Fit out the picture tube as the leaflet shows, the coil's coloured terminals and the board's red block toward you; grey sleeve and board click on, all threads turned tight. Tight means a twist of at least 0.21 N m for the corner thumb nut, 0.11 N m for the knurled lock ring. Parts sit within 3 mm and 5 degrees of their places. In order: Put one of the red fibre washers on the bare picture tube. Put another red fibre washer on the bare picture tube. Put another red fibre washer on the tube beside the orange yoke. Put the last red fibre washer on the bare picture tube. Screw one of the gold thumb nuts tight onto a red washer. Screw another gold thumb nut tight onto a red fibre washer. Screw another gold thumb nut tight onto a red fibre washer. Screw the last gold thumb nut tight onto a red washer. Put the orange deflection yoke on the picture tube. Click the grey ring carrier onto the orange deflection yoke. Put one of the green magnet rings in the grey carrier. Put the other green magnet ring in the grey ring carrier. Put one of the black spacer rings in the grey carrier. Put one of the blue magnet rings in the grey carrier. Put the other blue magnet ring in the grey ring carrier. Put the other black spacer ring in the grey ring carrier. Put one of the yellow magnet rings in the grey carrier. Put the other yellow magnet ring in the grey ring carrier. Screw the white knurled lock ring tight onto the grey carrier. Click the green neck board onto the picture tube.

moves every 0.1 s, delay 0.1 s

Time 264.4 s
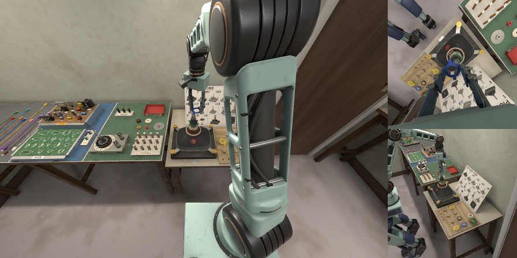C548 R502603382500600500412500548045e517506300

R497520500
R500520501
R501519501
R500517500
R500510500
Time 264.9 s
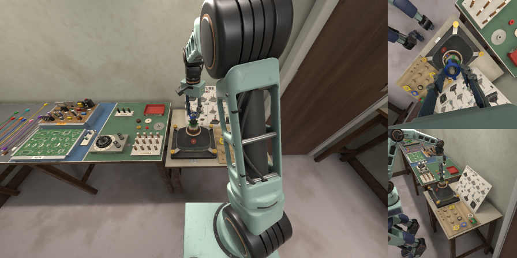C548 R499613383500600500413500549045e515508304

hold
hold
hold
R500502500500501500500
R500503500
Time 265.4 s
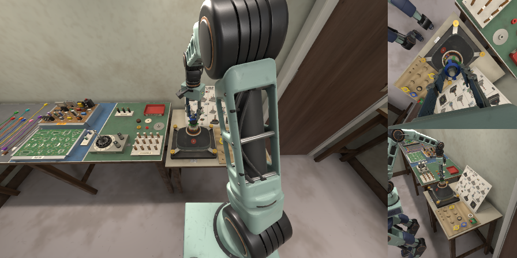C548 R499616383500600500413500549045e514509305

R500504500500501500500
R500505500
R500507500
R500508500
R500508500
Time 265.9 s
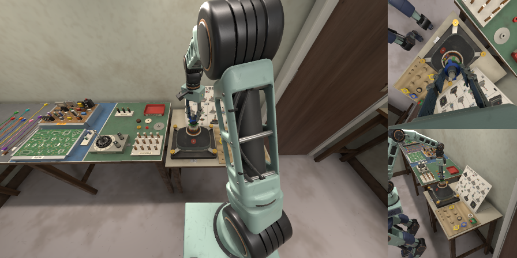C548 R499619383500600500414500550045e514509306

R500509500
R500510500
R500509500
R500507500e495502501
R500505499
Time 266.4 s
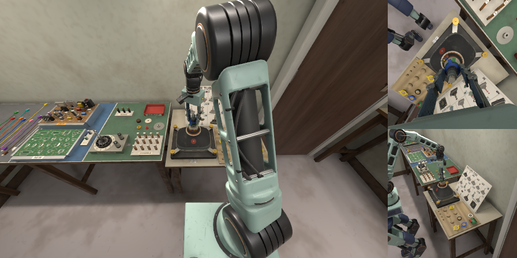C548 R499624383500600500414500550045e513511307

hold
hold
hold
R500500501500500500510
hold
R500500500
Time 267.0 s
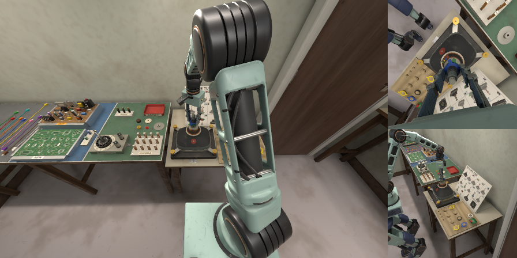C548 R499625383500600500414500550048e512511308

hold
hold
hold
R500491500
R500480500500500500503
R500469500
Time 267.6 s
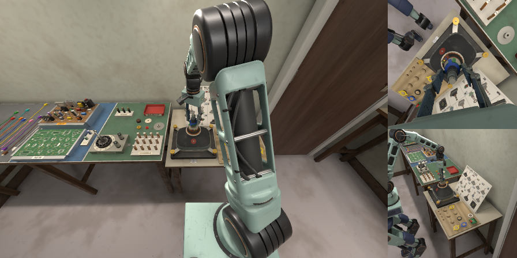C548 R499623383500600500414500550055e512511307

R501462500500499500500
R504463500500498500500
R510471500500497500500
R522485501500496500500
R535497501499494500500
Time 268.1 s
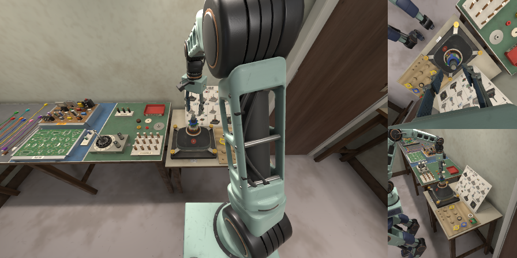C548 R502605383500600501412499548058e516506301

R544508501499492500500
R548516501500490500500
R548520501500489500500
R548523501500488500500
R546525501500488499500
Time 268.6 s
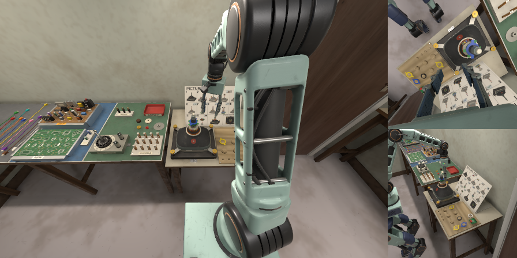C548 R525610383499600500406499533058e524506302

R546526501500489499500
R545526501500489500500
R545527501501488500500
R545528501501488499500
R544528500500488499500
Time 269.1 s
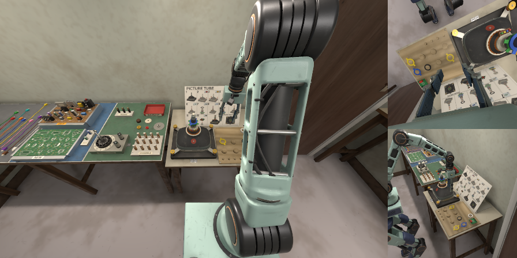C548 R550624384499600500401499511058e533510310

R543529501500488500500
R543529501501489500500
R543530501501489499500
R543530501500488499500
R542530501500488500500
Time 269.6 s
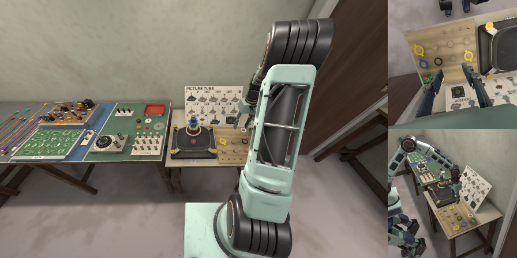C548 R574640384500600500401500489058e546518319

R542531501501489500500
R541532501501490500500
R540532501501492499500
R539532501501494499500
R535531501500496500500
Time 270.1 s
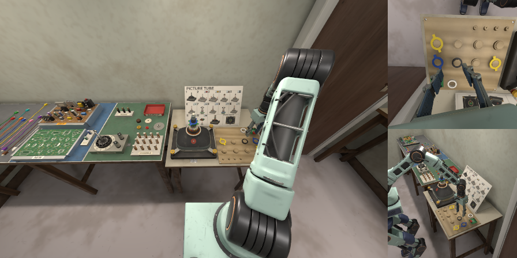C548 R597658384500600500405500469058e563532326

R527526500500498500500
R517520500501499499500
R507510500
hold
R500500500500500500500
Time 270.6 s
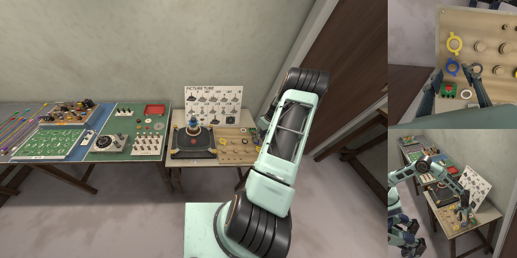C548 R610670384500600501406500465058e572543329

hold
hold
R499505500
R499509500
R499511500
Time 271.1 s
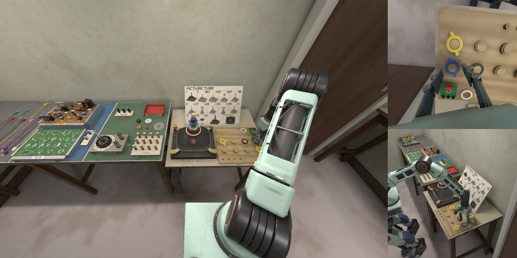C548 R609672384500600500406500465058e572543330

R500509500
R500507500
R500506500
hold
hold
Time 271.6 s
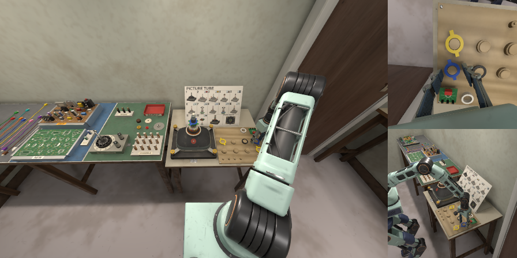C548 R609676384500600500406500465058e573546331

R500500500500499500484
hold
hold
hold
hold
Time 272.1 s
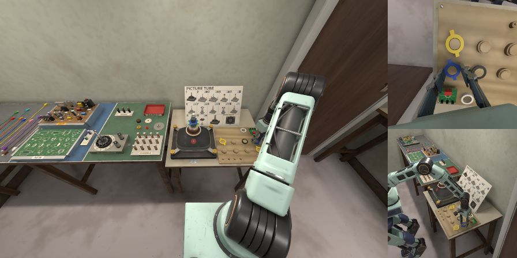C548 R609676384500600500407500464045e573546331

hold
R500494500
R500487500
R497477500e490485496
R492470500e486479494
R483462500500499500500
